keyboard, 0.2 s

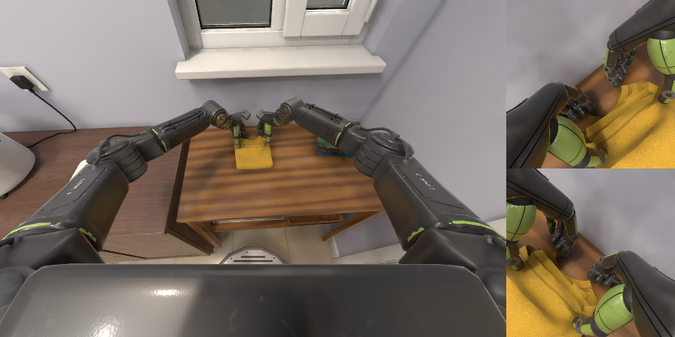R 44 576 527, -18 97 -19, -35 12 93, 62, tips 15 8 125, 21 85 126, 4 85 125, -13 86 121, -27 87 110. L -53 576 519, 21 96 -17, -19 -13 -97, 58, tips 15 -10 124, 21 -83 125, 4 -83 125, -12 -83 122, -27 -86 110. Base. Head 0 57. Camera 598, 0 84 54, 100 0 0

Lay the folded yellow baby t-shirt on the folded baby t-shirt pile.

R> ring 0 -1 0 little 0 -2 0 L> middle 0 -1 0 ring 0 3 0 little 0 2 0
